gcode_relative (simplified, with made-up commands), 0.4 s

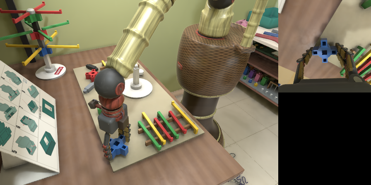R 657 475 57, 0 0 -100, -69 -72 0, 83. Base. Camera 685 897 634, -20 -76 -62, -97 25 0

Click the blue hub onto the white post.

G91 G1 X-32.2 Y-72.8 Z44.3 A0.2 B-0.3 C-4.4 S73.3
